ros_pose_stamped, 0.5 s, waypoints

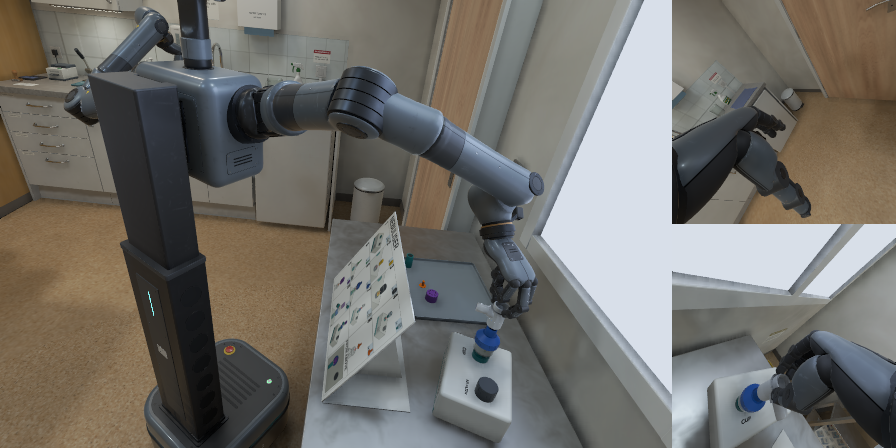R 173 -770 1046, -6 -1 -100, -55 -84 4, 20, tips 16 28 123, 25 63 124, 6 66 125, -13 42 57. L 343 494 1264, 0 0 -100, -100 0 0, 96, tips 17 13 122, 29 -106 123, 6 -107 125, -18 -107 121. Base. Camera -500 -783 1526, 72 47 -50, 59 -81 8
right_pose: {position: {x: 0.1726, y: -0.7696, z: 1.0460}, orientation: {x: 0.958, y: -0.286, z: -0.029, w: 0.012}}
right_gripper: {position: 0.0205}
right_thumb: {thumb_x: 0.0165, thumb_y: 0.0278, thumb_z: 0.1232}
right_index: {index_x: 0.0250, index_y: 0.0630, index_z: 0.1244}
right_middle: {middle_x: 0.0056, middle_y: 0.0665, middle_z: 0.1251}
right_ring: {ring_x: -0.0135, ring_y: 0.0421, ring_z: 0.0566}
left_pose: {position: {x: 0.3425, y: 0.4938, z: 1.2637}, orientation: {x: 0.707, y: -0.707, z: 0.000, w: 0.000}}
left_gripper: {position: 0.0960}
left_thumb: {thumb_x: 0.0169, thumb_y: 0.0127, thumb_z: 0.1219}
left_index: {index_x: 0.0291, index_y: -0.1060, index_z: 0.1235}
left_middle: {middle_x: 0.0056, middle_y: -0.1070, middle_z: 0.1246}
left_ring: {ring_x: -0.0180, ring_y: -0.1070, ring_z: 0.1210}
base: {forward: 0.0000, left: 0.0000, turn_left: 0.000}

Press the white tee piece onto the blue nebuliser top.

right_pose: {position: {x: 0.1736, y: -0.7697, z: 1.0209}, orientation: {x: 0.957, y: -0.287, z: -0.034, w: 0.013}}
right_gripper: {position: 0.0059}
right_thumb: {thumb_x: 0.0196, thumb_y: 0.0507, thumb_z: 0.1158}
right_index: {index_x: 0.0240, index_y: 0.0523, index_z: 0.1214}
right_middle: {middle_x: 0.0056, middle_y: 0.0515, middle_z: 0.1181}
right_ring: {ring_x: -0.0135, ring_y: 0.0429, ring_z: 0.0567}
left_pose: {position: {x: 0.3439, y: 0.4937, z: 1.2635}, orientation: {x: 0.707, y: -0.707, z: 0.000, w: 0.000}}
base: {forward: 0.0003, left: 0.0000, turn_left: 0.000}
